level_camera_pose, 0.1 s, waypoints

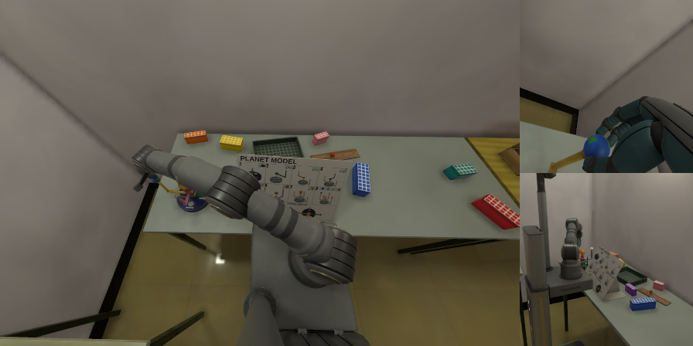R -410 591 334, 0 100 0, -85 0 52, 25, tips 14 21 104, 20 58 105, 3 57 105. Base. Camera 751, 0 86 52, 100 0 0
R397648333500600500415500552025t500500500i500500500m500500500 B500500500

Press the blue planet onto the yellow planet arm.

R398646333500600499415500552042t499490500i499512500m501511500
